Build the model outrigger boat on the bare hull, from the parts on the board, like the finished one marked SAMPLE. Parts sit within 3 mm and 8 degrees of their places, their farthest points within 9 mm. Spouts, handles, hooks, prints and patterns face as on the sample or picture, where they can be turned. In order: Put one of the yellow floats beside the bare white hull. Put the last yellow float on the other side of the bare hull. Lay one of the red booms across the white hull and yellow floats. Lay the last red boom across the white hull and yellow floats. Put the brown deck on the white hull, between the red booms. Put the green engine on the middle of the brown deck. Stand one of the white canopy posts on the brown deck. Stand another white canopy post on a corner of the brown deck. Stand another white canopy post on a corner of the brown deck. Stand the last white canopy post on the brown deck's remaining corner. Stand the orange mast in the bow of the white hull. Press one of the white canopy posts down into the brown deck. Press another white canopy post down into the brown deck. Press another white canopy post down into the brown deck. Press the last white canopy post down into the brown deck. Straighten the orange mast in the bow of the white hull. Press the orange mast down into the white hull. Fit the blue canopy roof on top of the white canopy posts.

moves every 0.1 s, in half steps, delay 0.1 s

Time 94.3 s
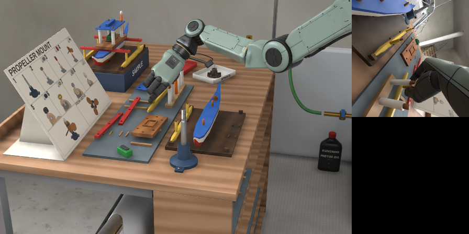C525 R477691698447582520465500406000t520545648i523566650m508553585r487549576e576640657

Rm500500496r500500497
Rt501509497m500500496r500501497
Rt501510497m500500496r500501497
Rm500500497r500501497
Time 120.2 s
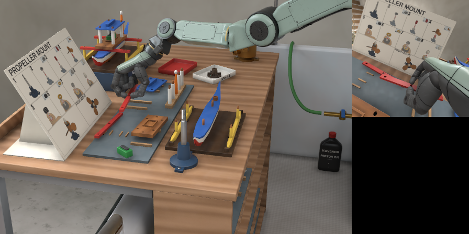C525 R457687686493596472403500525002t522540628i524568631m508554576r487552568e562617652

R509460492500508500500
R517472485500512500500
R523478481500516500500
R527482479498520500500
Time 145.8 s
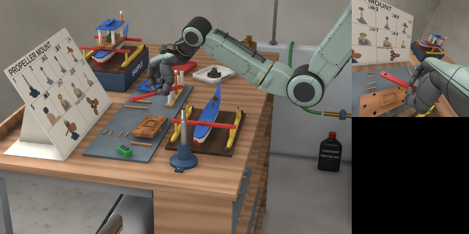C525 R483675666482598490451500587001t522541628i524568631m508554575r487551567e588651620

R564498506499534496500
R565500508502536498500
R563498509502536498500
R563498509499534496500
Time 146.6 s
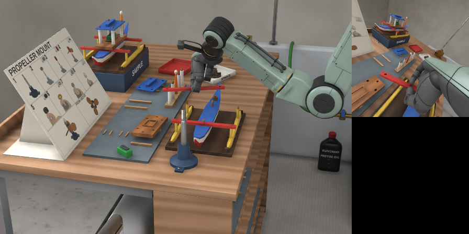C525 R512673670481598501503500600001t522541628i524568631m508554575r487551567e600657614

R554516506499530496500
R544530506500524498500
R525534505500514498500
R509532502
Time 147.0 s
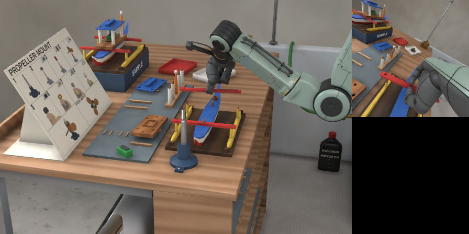C525 R524676672482598505525500597001t522541628i524568631m508554575r487551567e604658613

R500522500
R498512498
hold
hold
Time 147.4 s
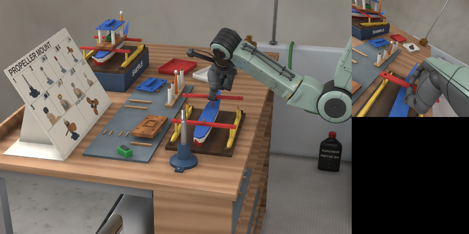C525 R526681672483598505527500596001t522541628i524568631m508554575r487551567e606659612

hold
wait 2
R500506500505504503500
R502510500509506504500t503511495r500501500
R502510500507504503500
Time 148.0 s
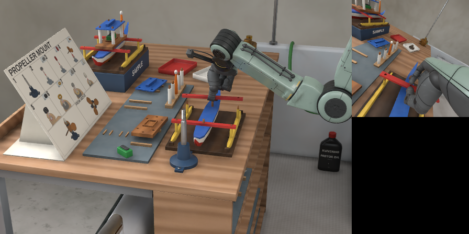C525 R525682672482598506528499596001t522541628i524568631m508554575r487551567e607659612

R500506500502502502500
R500506500
R500506500
R500508500
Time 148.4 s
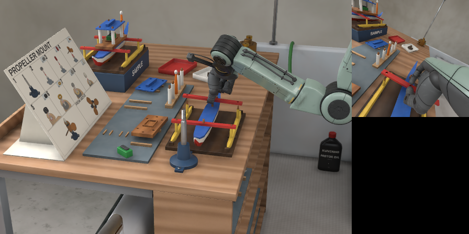C525 R526684672481598510530496595002t523540629i524568631m508554575r487552567e608659611

R500508500
R500510500
R500512500
hold
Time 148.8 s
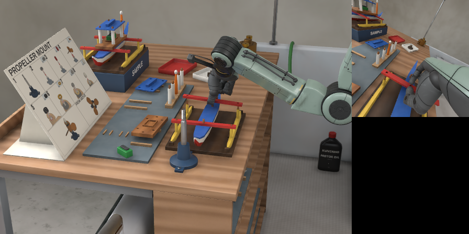C525 R526684672481598510530496595002t523540629i524568631m508554575r487552567e608659611

hold
R498510500
hold
hold
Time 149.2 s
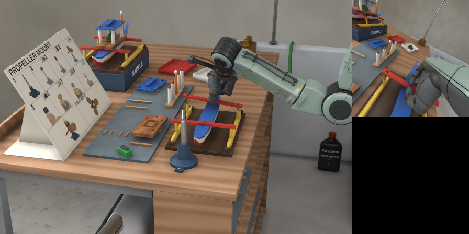C525 R526685672481598510530496595002t523540628i524568631m508554575r487552567e609659611

hold
R498508500497496496500
R498508502495490495500
R498508502493488493500
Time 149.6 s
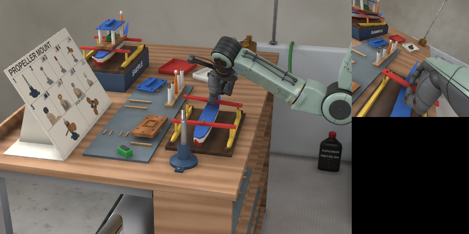C525 R526685672482598509528497596002t523540628i524568631m508554575r487552567e609659611

R498506502495490493500
R498506500497494496500
hold
R500506500
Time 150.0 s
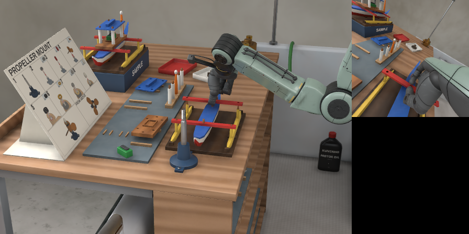C525 R526685672484599505522499597002t523540629i524568631m508554575r487552567e608659612

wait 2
R500506500500498500500
R500508502498496500500
R500510502
R500516500500498500500
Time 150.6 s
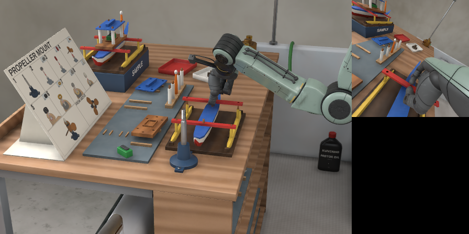C525 R526685672484599504521500598002t523540629i524568630m508554575r487552567e609659612

R500520500
R500520500
R500520500
R500520500
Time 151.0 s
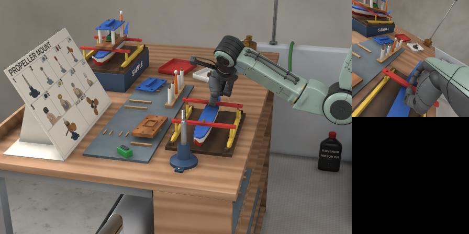C525 R526687672483598504520499598002t523540628i524568630m508554575r487552567e610660611

R500520500
R500520500
hold
hold
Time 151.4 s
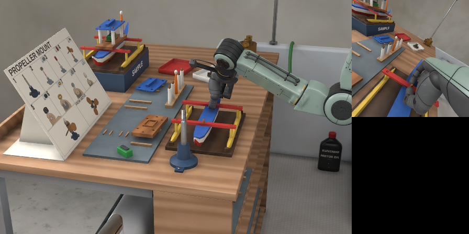C525 R526689672483598504520499598002t523540628i525568630m508554575r487552567e610660611

R500510500
R500506500
R500502500
R500500500
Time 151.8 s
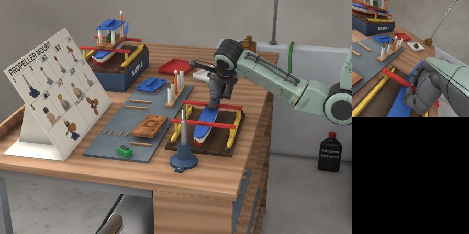C525 R526689672483598504520499598002t524540628i525568630m508554575r487552567e610660611

hold
R500500500
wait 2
Rt500506497i501494497
Rt501500500i500499500
Rt500499500i500501500
Rt500499500
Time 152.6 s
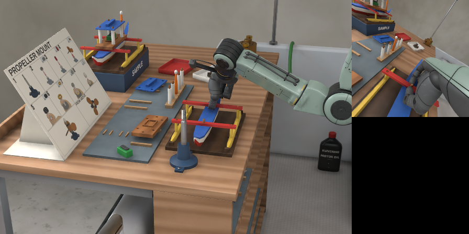C525 R526689672483599504520499598002t524540629i525568630m508554575r487552567e610660611

Rt500499500i500501500
Rt500499500i500501500
Rt500496500i499505500
Rt500495500
Rt500497500i499505500
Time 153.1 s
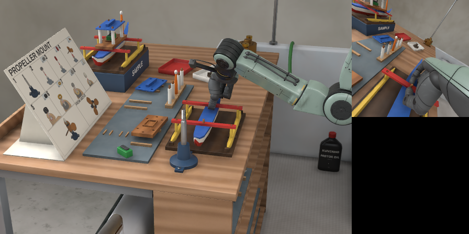C525 R526689672484599504520499598006t524537629i524569630m508554575r487552567e610660611

R500500502t500501500i499505501
Rt500503500
hold
R502488502
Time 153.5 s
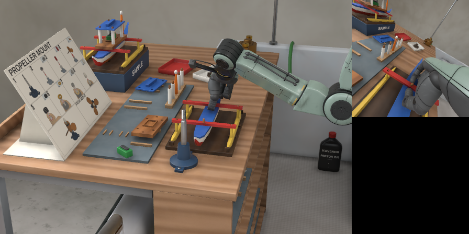C525 R526689672484599504520499598009t524536629i524573630m508554575r487552567e610660611

R506468499
R506456499m500499503r500499503
R504456499t499501500m500499507r500497507
R502468500m500500507r500497508
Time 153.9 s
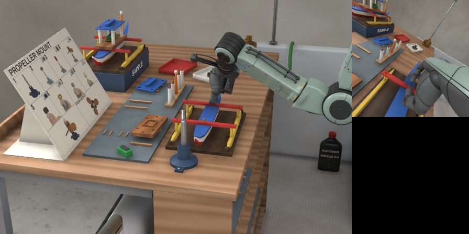C525 R527683672483599504520499598009t524537629i524575631m508554576r487552568e609660612

Rm500500507r500498507
Rm500500507r500500505
Rm500499506
Rm500500503r500500502
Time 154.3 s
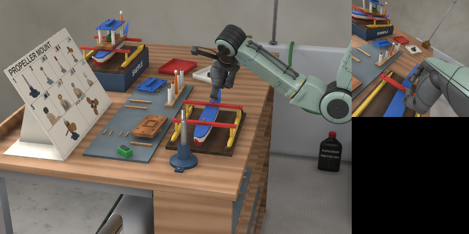C525 R527679672484599504520500598008t523538629i524576631m508553586r487548577e608659612

Rt500499501i500501502
Rt500492509i498511512
Rt500474519i496529519
Rt500459518i497541514m500500501
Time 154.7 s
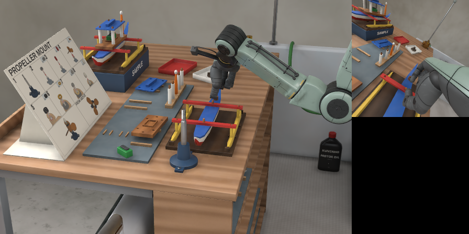C525 R527679672484599504520500598012t523535631i523579636m508553589r487548579e608659612

Rt498461508i499534504
Rt497477500i500516499
Rt497490498i500506498
Ri500502499
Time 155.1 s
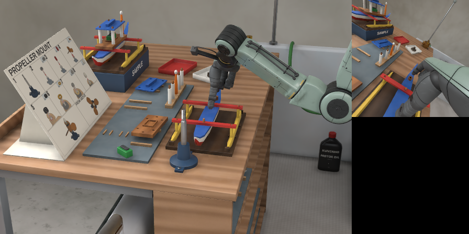C525 R527679672484599504520500598079t520490648i520623649m508553590r487548579e608659612

hold
Rt500499500
hold
R500494500
R500482500e498482500
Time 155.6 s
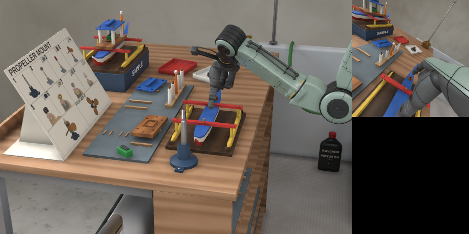C525 R527679672484599504520500598083t519487647i520624648m508553590r487548579e608659612

R500466500e500464500
R500454500e498456500
R500450500e496458501
R500452500e496458501
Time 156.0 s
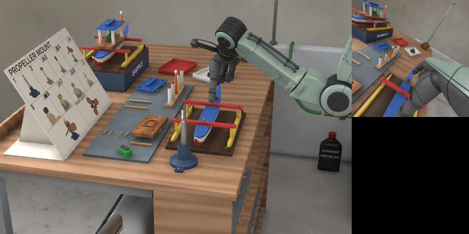C525 R527672672484599504520500598082t519487647i520625648m508553590r487548579e608653612

R500458500e498458500
R500460500e500460500
R500462500e500460500
R502462500e500460500
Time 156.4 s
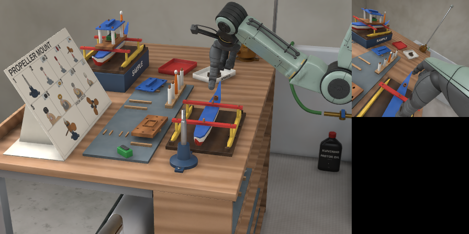C525 R527663672484599504520500598082t519487647i520625648m508553590r487548579e607644612

R502464500e500460500
R500472500e504462499
Re504476499
R500498500
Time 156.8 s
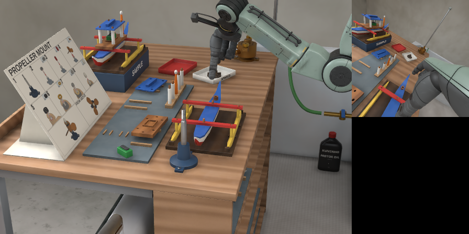C525 R527654672484599504520500598082t519487647i520625648m508553590r487548579e608635612

hold
hold
hold
hold
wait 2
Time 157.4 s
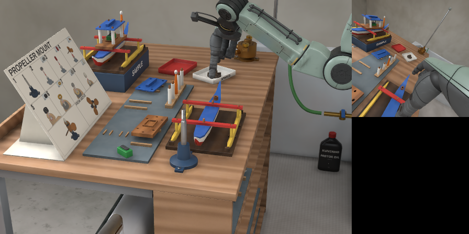C525 R527654672484599504520500598082t519487647i520625648m508553590r487548579e608634612

hold
R491504498498494502500t500503501i500492502
R483510497497486505500t500506501i500488502
R477516498495478507500t500509501
R471520497494472509500t500506500i500495500
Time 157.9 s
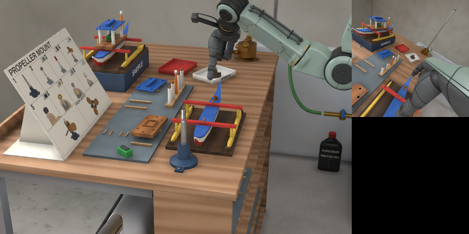C525 R524656671481598501513502599073t520492649i520615650m508553590r487548579e609635612

R467522496494470511500t500504500i500498500
R465522496494468513500t500505500
R465524496492466512500t500505501i500495501m500500499
R463524497492466512500t500501500i499500500m499500500
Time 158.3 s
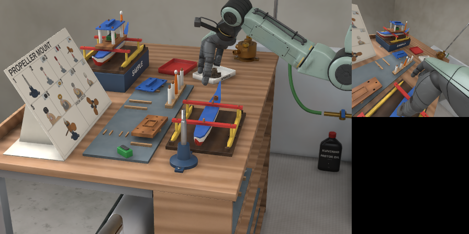C525 R517661670475596491489507599064t520499649i520612650m508553590r487548579e612635612

R463524499492466514500t500501500i500499500
R463524499492466514500t500505500i500496500m500500499r500500499
R463524497494468513500t500511501i501490501m501500496r500500496
R463524497494468513500t500499500i500502500m500500501r500500501
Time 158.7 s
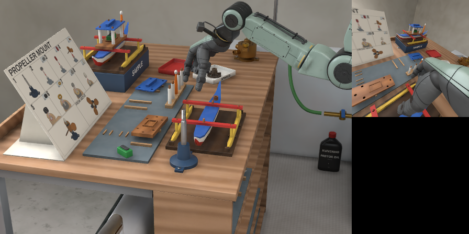C525 R508666669471593478463510592058t520503649i520607650m508553589r487548579e612635614

R463524497492468512500i500507499m500500502r500500502
R461524497492466512500
R461524499492466514500
R463524497492468514500
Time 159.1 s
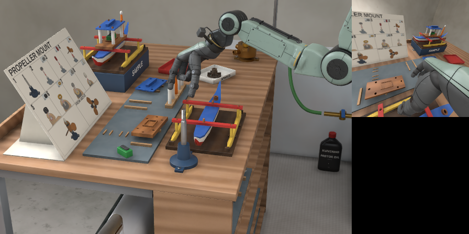C525 R499672667471589465440511579062t520501649i520612650m508553590r487548580e609634618

R461524497494468513500
R461524497494468511500
R461524499492468512500
R461524497492466512500
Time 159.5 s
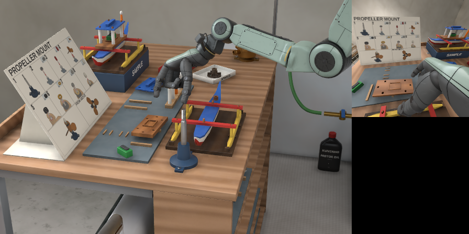C525 R491677666473584453421509561063t520501649i520612650m508553590r487548580e603631625

R463524499494468511500
R463522499494470511500
R467520496494474511500
R471518495496478509500
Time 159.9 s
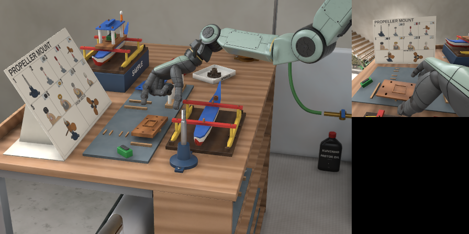C525 R483682665479579443408504540063t520501649i520612650m508553590r487548580e592624635

R475518495495480507500
R480518493497486505500
R488518490498492502500
R494512489
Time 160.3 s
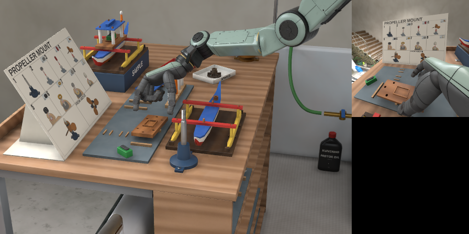C525 R478686663483577438404501527063t520501649i520612650m508553590r487548580e581615644

R497506492
hold
hold
hold
hold
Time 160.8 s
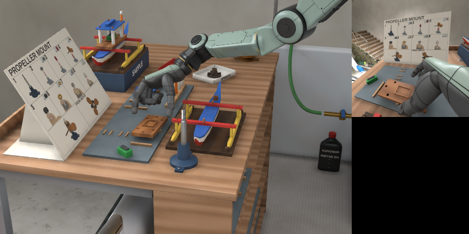C525 R478687662484577438404501526063t520501649i520612650m508553590r487548580e580613644

hold
R501510492500500502500i500497500
R499520486501500504500t500503499i500494500
R496526480i500494500
R494526481500502502500t500504500i500495500
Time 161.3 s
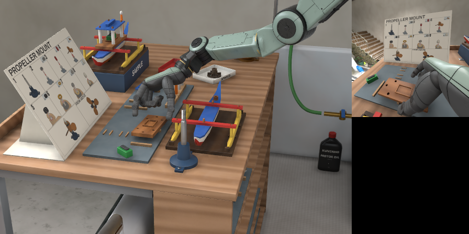C525 R478690661483576438404500526060t520501649i520609650m508553590r487548580e580614644

R495522483t500505500
R498516488t500507501i500494501m500500499r500500499
R497506494t500501500i500499500m500499500r499500500
R497502496t500501500i500499500r499500500
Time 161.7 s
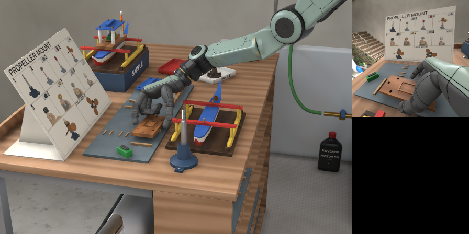C525 R477695657482576438404499527051t520508649i520603650m508553589r487548580e578613643

Ri500502500r500500501
hold
Rm500501500
hold
Rt500502500i500499500
Rt500505500i500496500
hold
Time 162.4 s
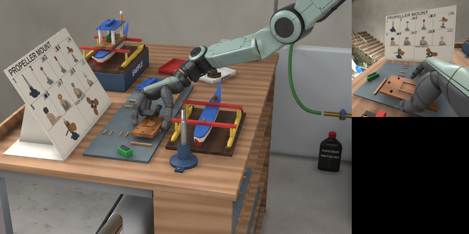C525 R476695656482576438404499527050t520509649i520603650m508553590r486548580e578613643

R500498500t500505500i500496500
Rt500504500i500496500
R500500500t500504500i500496500
R500502500r500500499
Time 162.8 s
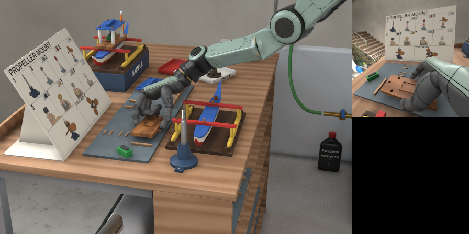C525 R476695656482576438404499527043t520514649i520599650m508553590r486548580e578613643

Rt500514499i501487499m500500497r500500497
Rt501523497i502477497m500499496r500500496
Rt501526496i502475496m500500496r500500496
Rt501527495i503473495m500500496r500500496
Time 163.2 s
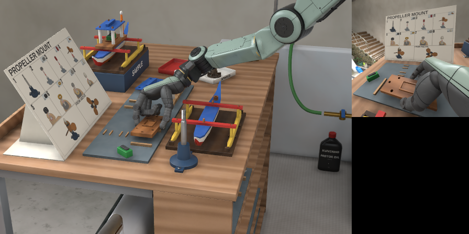C525 R476695656481576438404499527040t520516649i519597650m508552586r486548577e577613643

Rm500500496r500500497
Rm500500496r500500497
R500496500m500500496r500501497
R500480500
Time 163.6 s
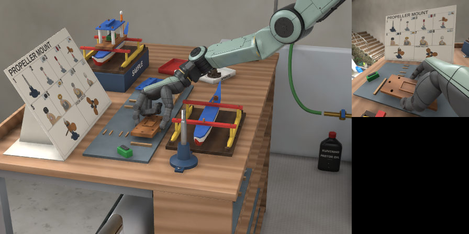C525 R476695656482576438404499527039t520516648i520597650m508553582r486549573e578613643

R500460500i503474496m500500497r500501497
R502442500t502527496m500500497r500501497
R504430499
R516432499m500501498r500501498
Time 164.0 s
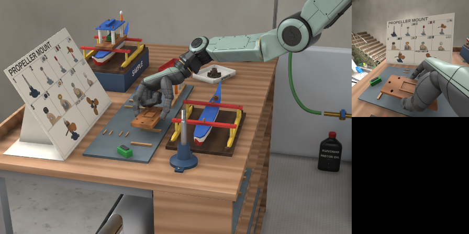C525 R476685657481577439404499527040t519516649i520597650m508553577r486550569e582618639

R533438500500498500500
R555450500502498500500
R577464500504498499500
R593478497504498499500
